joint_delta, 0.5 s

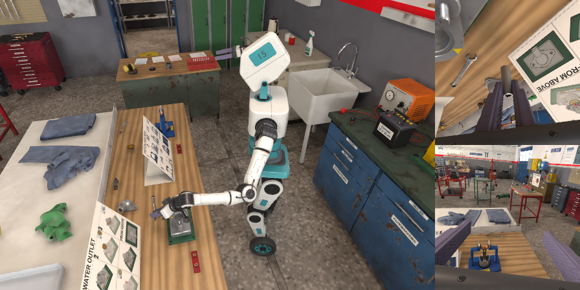R joints 9 67 66 119 -94 89 10, 391 -495 564, 98 8 -19, 7 -100 -6, 128. L joints 20 49 13 72 -113 65 130, 592 571 137, 74 -13 -66, 33 93 19, 16. Torso joints 398. Base. Camera 150 1351 1235, 11 -77 -62, -99 -12 -2

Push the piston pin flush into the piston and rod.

R500499500500500500499500 L596499366615484619426484 B500500500
